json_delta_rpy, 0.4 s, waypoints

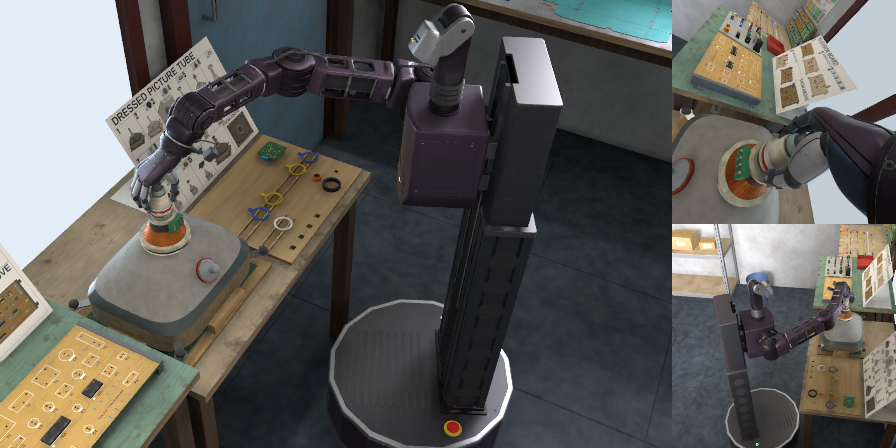R 612 157 988, 1 2 -100, 82 57 2, 41, tips 12 12 105, 18 65 105, 3 67 105, -11 68 102, -23 62 92. Base. Camera 255 1304 2067, 0 -72 -70, -100 -3 3

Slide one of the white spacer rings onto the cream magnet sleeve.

{"arm": {"position": {"x": 0.1, "y": 0.1, "z": -0.5}, "grip": 0.65, "thumb": {"thumb_x": 0.0, "thumb_y": -5.0, "thumb_z": 0.0}, "index": {"index_x": -0.3, "index_y": 4.9, "index_z": 0.0}, "middle": {"middle_x": 0.0, "middle_y": 5.0, "middle_z": -0.1}, "ring": {"ring_x": 0.0, "ring_y": 4.6, "ring_z": 0.0}, "little": {"little_x": 0.0, "little_y": 7.0, "little_z": 0.0}}, "base": {"forward": 0.1, "left": 0.1, "turn_left": 0.0}}
